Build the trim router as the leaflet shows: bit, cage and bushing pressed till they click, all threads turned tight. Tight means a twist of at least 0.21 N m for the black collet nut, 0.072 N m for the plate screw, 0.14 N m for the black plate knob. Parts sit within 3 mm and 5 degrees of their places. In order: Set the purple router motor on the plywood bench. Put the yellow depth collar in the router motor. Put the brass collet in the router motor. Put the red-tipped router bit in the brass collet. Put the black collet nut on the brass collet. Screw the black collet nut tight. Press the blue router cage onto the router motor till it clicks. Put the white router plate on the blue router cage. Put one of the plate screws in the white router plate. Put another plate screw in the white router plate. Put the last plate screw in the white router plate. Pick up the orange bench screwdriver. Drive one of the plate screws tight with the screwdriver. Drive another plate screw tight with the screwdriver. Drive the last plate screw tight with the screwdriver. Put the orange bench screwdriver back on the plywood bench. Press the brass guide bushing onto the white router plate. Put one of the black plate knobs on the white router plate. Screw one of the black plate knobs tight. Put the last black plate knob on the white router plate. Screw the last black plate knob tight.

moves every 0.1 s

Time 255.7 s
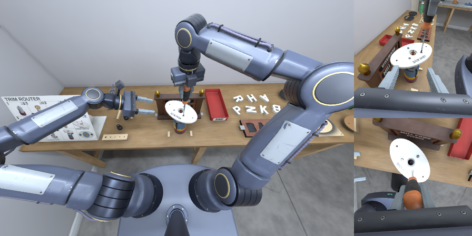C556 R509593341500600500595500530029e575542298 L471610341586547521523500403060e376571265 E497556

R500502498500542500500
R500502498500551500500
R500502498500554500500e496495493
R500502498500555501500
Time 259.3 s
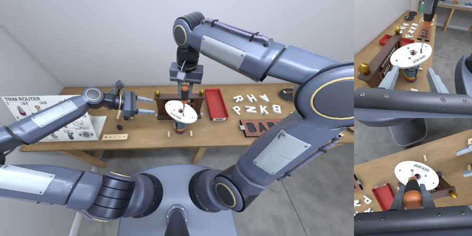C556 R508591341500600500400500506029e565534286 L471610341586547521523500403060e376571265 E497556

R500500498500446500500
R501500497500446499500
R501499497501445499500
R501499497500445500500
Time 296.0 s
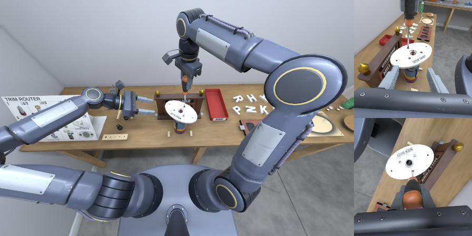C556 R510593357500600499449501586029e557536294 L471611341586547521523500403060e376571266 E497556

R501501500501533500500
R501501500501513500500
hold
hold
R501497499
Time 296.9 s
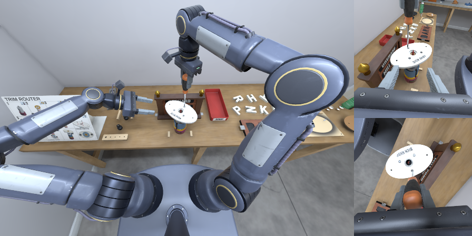C556 R510591357500600501434500575029e557535293 L471610341586547521523500403060e376571265 E497556

R500499499500447500500
R500500499500446500500
R501500498500446500500
R501499498500445500500
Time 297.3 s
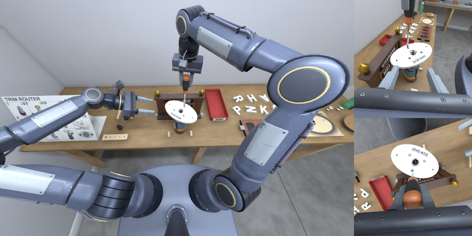C556 R510592357500600500400500507029e559536295 L471611341586547521523500403060e376571265 E497556

R501499498500446499500
R501499498500445499500
R501500498500445500500
R501500498500446500500e509506507
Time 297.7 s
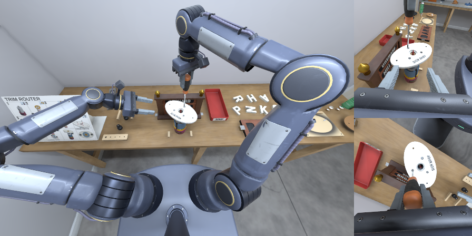C556 R510592356500600500425500434029e561538297 L471611341586547521523500403060e376571265 E497556

R501499498500446500500
R501499498500445500500
R501499498501447500500
R502499498501446500500
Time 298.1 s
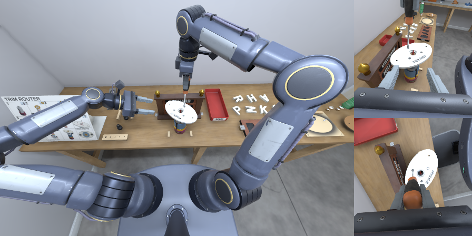C556 R510591356499600500494500400029e565540299 L471610341586547521523500403060e376571265 E497556

R502499498500446499500
R502500499500447499500
R501500499500445500500
R502499499500445500500
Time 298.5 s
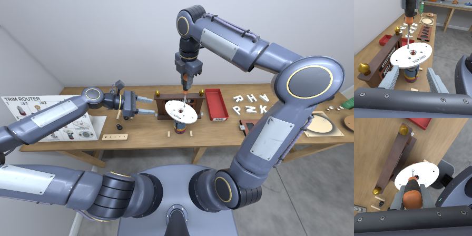C556 R510591356500600500566500425029e567542302 L471610341586547521523500403060e376571265 E497556

R502499499500446500500
R502499499500446500500e507508510
R501500499500446500500
R501500499500446500500
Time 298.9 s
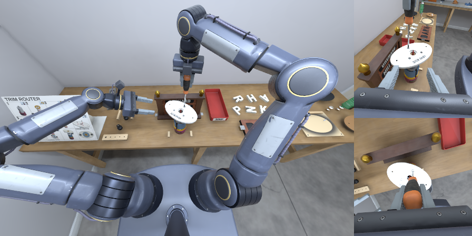C556 R511592356500600500600500495029e570545305 L471611341586547521523500403060e376571265 E497556

R501501499501450500500
R501503499501468500500
R501505499500491500500
R501504499500521500500
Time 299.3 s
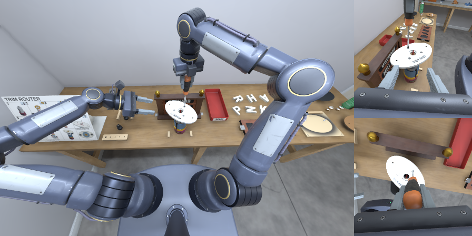C556 R511593356500600500596500527029e571547307 L471611341586547521523500403060e376571265 E497556

R501502499500544500500
R500501498500556500500
R500501498500558500500
R500501498500559501500e495495494
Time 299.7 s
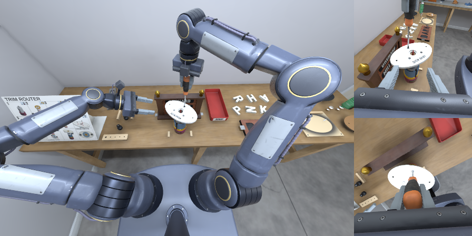C556 R510593356500600500588500452029e569544304 L471611341586547521523500403060e376571265 E497556

R500501499500559501500
R500501499500558501500
R499501499500559501500
R499501499500558501500
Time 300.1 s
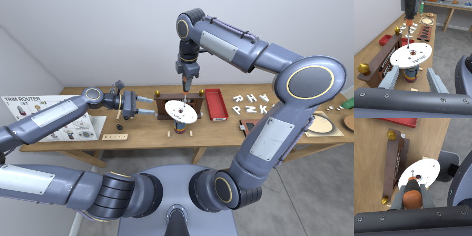C556 R510593356500600500524500403029e566541301 L471610341586547521523500403060e376571266 E497556

R499501500500558501500
R499501500500559501500
R499501500500555501500
R500501500501535501500
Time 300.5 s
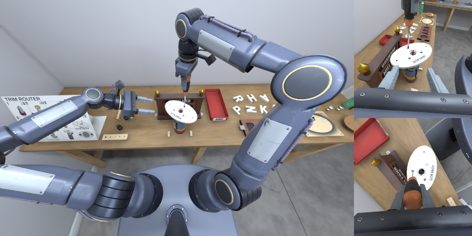C556 R510593356501600500449500414029e563539299 L471610341586547521523500403060e376571266 E497556

R500501499501515501500
hold
hold
R497490500500498501500 L491502502500501498486
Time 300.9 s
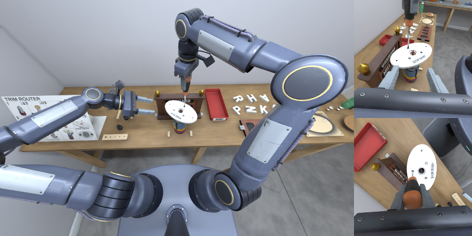C556 R510593356501600500445501417029e563539298 L471610341586547521523500403060e376571266 E497556

R492479500500495501500 L479504504501501495500
R482474498 L467507507502502491500
R472478494500502500500 L460509508502503489500
R465490483500509500500 L457513506502503488500e482551492
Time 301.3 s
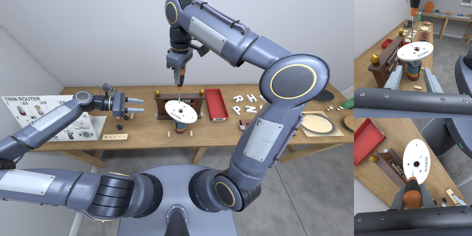C556 R501584355500600500446500416029e557539300 L457614344592534519520500402046e370584263 E497556

R461502472500515500500 L457516500503503487500
R459509465500518501500 L466521486503503485500
R459512464500519501500 L478525472503504485500
R460516466500519501500e489499497 L490526463502504486500e496547469
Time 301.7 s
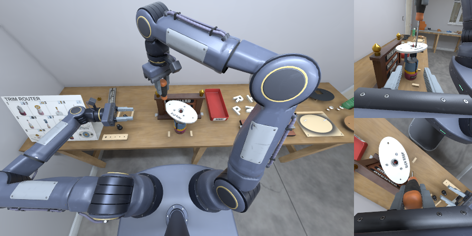C556 R483588341500600500426500433029e550538298 L444624337598513515515500401046e365606255 E497556

R461520470500519500500e479501501 L498523462501503489500e500539468
R462527475500520500500 L501519468501502491500
R462533478500520500500 L501514476501502494500
R465538482500520501500 L501507486501501497500
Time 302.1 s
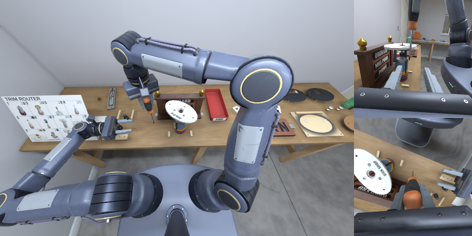C556 R467601331501600500410501456029e540538299 L443631325599501513513500401046e366620243 E497556

R468541486500519501500
R470542489500519501500
R472540490500517501500
R478533492500514501500
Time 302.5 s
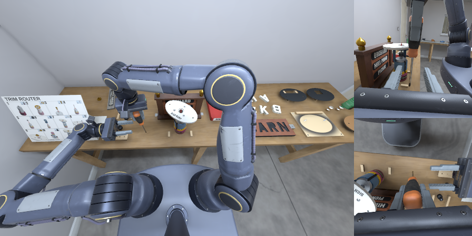C556 R454618327500600500402500481029e528542301 L444631325599501513513500401046e366620242 E497556

R484523494500510501500
R492512496500506500500
R498504498500502500500
R501499499
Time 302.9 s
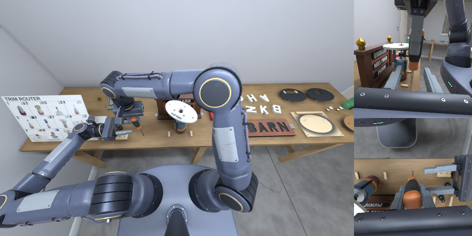C556 R451623326500600500401500488029e523544301 L444631325599501513513500401046e366620242 E497556

hold
L502500499
L507500499
L514500500
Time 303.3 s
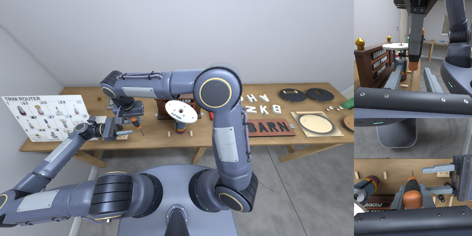C556 R451623326500600500401500488029e523544301 L445631325599501513513500401046e366620243 E497556

L519501500
L520501500
L518500500e500505507
L516500500e500505506
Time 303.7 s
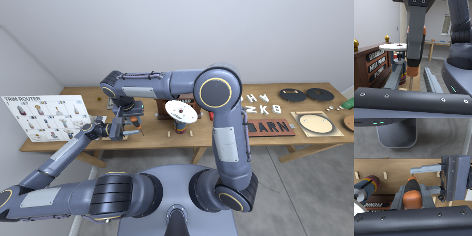C556 R451623326500600500401500488029e523544301 L453632325599501513513500401046e366621246 E497556

L510500500500500500500e500504504
hold
hold
L501499498500500500460
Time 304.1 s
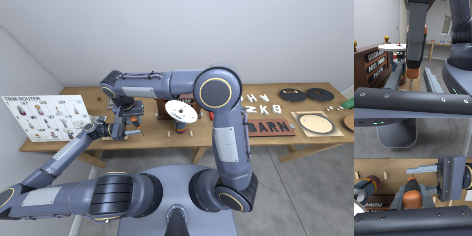C556 R451623326500600500401500488029e523544301 L454632326599501512512500401046e366622247 E497556

L501499499500500500460
L501499499500500500460
L501499499500500500460
L501499499500500500470
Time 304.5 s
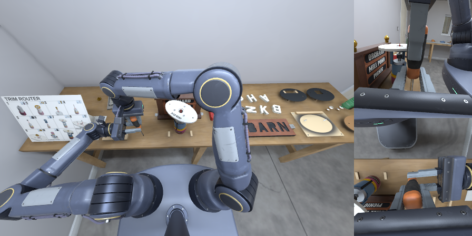C556 R451623326500600500401500488029e523544301 L454632326599501513513500401026e366622247 E497556

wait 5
R502499500501500500525
hold
hold
hold
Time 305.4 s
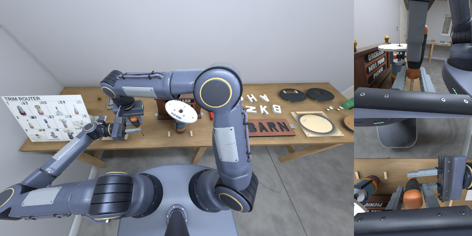C556 R451623326500600500401500488047e523544301 L454632326599501512512500401026e366622247 E497556

hold
hold
R501494498
R501484498
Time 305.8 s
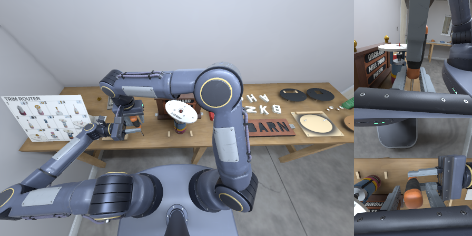C556 R451621326500600500401500488054e523544301 L454632326599500513513500401026e366622247 E497556

R501473498
R501464499
R501464499
R501469499
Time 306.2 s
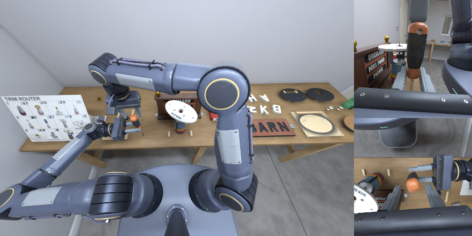C556 R451608326500600500401500488054e525542299 L454632326599500513513500401026e366622247 E497556

R501480499
R501490499
hold
hold
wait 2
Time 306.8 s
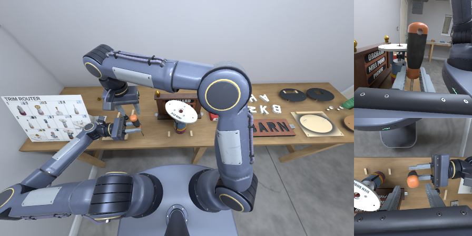C556 R451604326500600500401500488054e525542298 L454632326599500513513500401026e366622247 E497556

R513495499496507501506 L500504507502507506500
R525489499493516501500 L499509517504513513500
R535485501490522501500 L499512524505517517500
R538484499489525502500 L497513525505518518500
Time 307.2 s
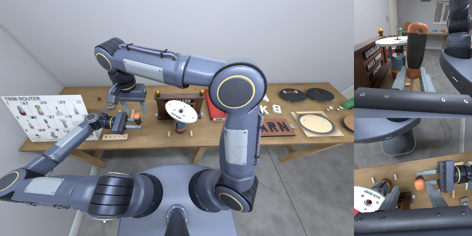C556 R459600326498600492400499507060e532539297 L453635332599515497496505400026e366616262 E497556

R540488499489527503500 L496513526506519519500e512481560
R541494499489527504500 L496513526506519519500
R541501501489527505500 L495513527506519518500
R540505501489527506500 L494513527506519519500
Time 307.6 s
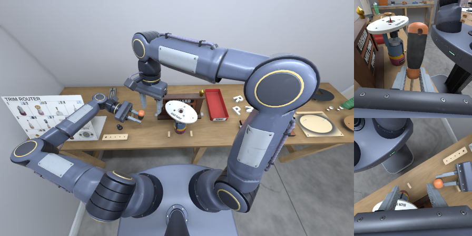C556 R476598326487597479411498545060e548535294 L451641343587541473467508406026e372608286 E497556

R540509502490526507500 L494513527507519519500
R540510502491526508500 L493513528508519518500
R541511503492527509500 L493513529508519518500e535493545
R540511503494527510500 L493513529509519517500
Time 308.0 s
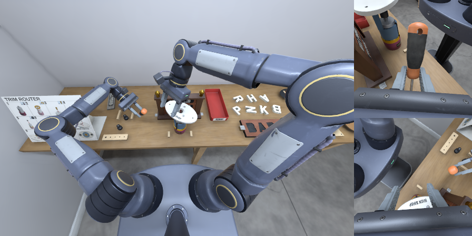C556 R492602328466591475435497576060e564533285 L447647355563565457441505420026e385602306 E497556

R541511504495527511500 L493512530510519516500
R541510505496527512500 L492512530512520515500
R540510506497526512500 L493513530514519513500
R540510506498526512500 L494515530516520512500
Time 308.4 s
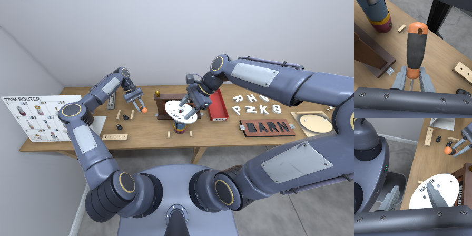C556 R509607330443581487471495596060e575532271 L444652368534583456420501440026e400599319 E497556

R540510506499526512500 L496518529517520510500
R540510507499527512500 L498520528518520508500e516503511
R541510507498527512500 L500523527518520506500
R541509507498526512500 L502524527519520505500
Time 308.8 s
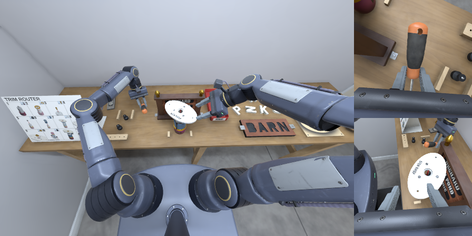C556 R526611334429570511511495599060e578533259 L443660381513595471406502466026e407599325 E497556

R536508506499522510500 L503524526519520505500
R528506505499517507500 L504524524518519505500
R516504503499510504500 L503523520515515504500
L502521514511511502500
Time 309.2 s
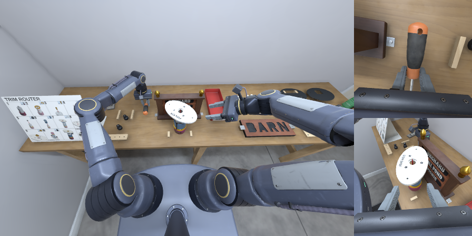C556 R537614336427561529536500593060e578533255 L444670391501600493400500492026e409600326 E497556

R500500499500501500500 L500519508507507501500
L500518503e499514501
L500516500e500512501
L500514499e501511502
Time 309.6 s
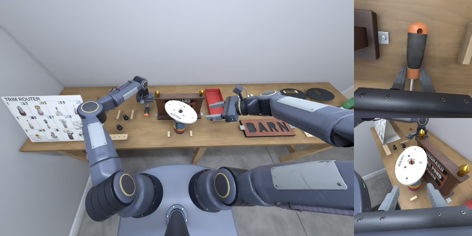C556 R538614336427561529537500593060e578533255 L444679394500600499400500499026e408605326 E497556

L500508499e501506501
hold
hold
hold
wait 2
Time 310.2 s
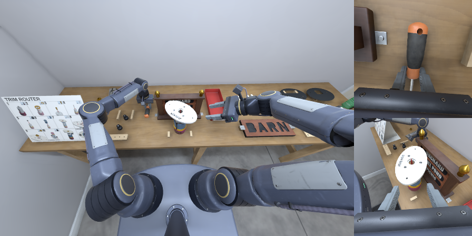C556 R538614336427562529537500593060e578533255 L444681394500600499400500498026e408606326 E497556

R498499499 L499498499
hold
R499500499
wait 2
L500499499500500500520
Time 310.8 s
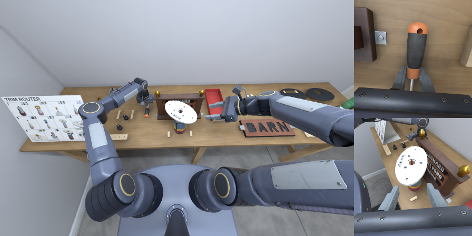C556 R537615336427562529537500593060e578533255 L444681394500600499400500498026e408606326 E497556

hold
hold
hold
L500497499
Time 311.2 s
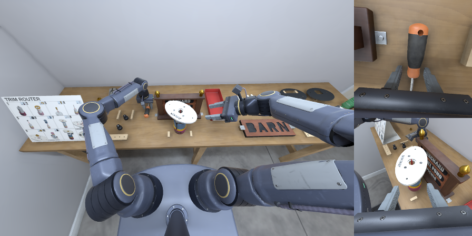C556 R537615336427562529537500593060e578533255 L444681394500600499400500498046e408606326 E497556

L500488499
L500477499
L500472499
L500475499
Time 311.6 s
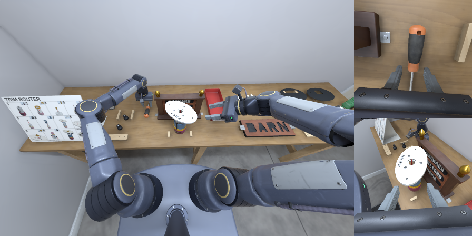C556 R537615336427562529537500593060e578533255 L444673394500600499400500498046e408601325 E497556

L500484499
hold
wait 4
L500500499
hold
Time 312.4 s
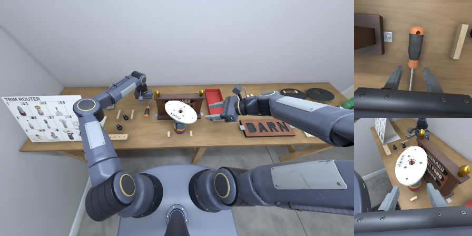C556 R537615336427562529537500593060e578533255 L444670394500600499400500498046e408599325 E497556

hold
hold
L492497502501488500495
L484495506501476500488e498501499
L478493509500467500500e500501500
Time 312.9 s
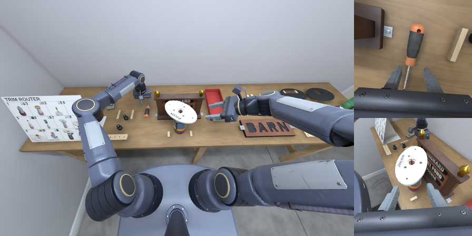C556 R537615336427562529537500593060e578533255 L441669395500600500402500482046e407599325 E497556

L477493509500462499500e500500500
R500499499 L477493508500461498500e498500499
L477494507500460496500e496501498
L481495504500461492500e491502496
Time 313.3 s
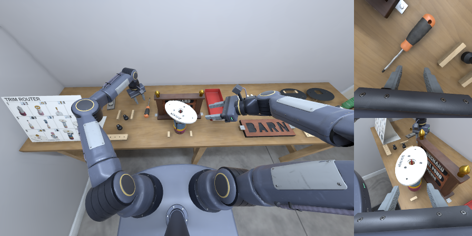C556 R537614336427562529537500593060e578533255 L431666399503600500426502433046e407599324 E497556

L484496502500462488500e484506491
L487497499501464485500
L489497498501465483500
L491497497502466481500
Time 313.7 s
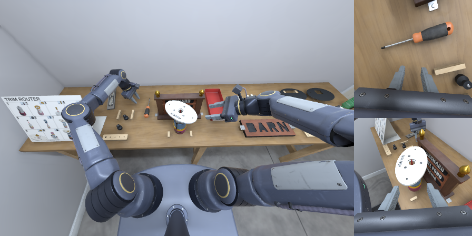C556 R537614336427562529537500593060e578533255 L426665399522597507473513405034e398601319 E497556

L493498496502466479500
L493498495503466478500e465512468
L493498497503466477500
L491497499504467477500
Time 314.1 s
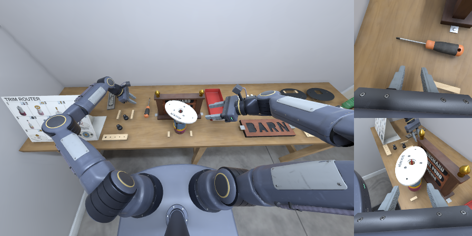C556 R537614336427562529537500593060e578533255 L422665398543586527527516405034e384605306 E497556

L490495503506467479500
L488493507507467480500e478511467
L485492512509466480500
L482490519512467483500
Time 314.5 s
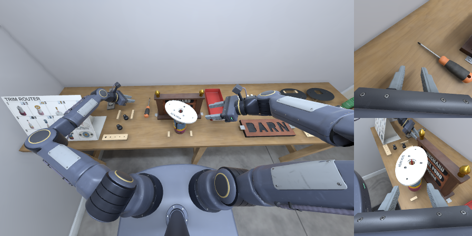C556 R537614336427562529537500593060e578533255 L417662402546568557572509431034e375608293 E497556

L479488525513467485500
L479486530514470489500
L481487531513475493500
L480487531513476495500
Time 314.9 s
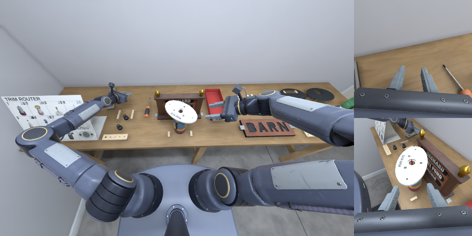C556 R537614336427562529537500593060e578533255 L409658413526549583595504468034e376600294 E497556

L474488528511474496500e541449539
L466487525510473497500e544461538
L458494519508470497500e540478534
L453498512505469497500e532491527
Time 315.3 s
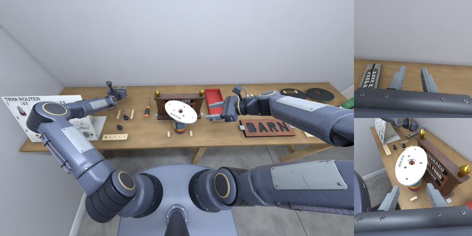C556 R537614336427562529537500593060e578533255 L395655424494535593600500507034e392584308 E497556

L448507502500468497500e526498523
L444513494496469497500
L443517488493469497500
L444517486493470496500
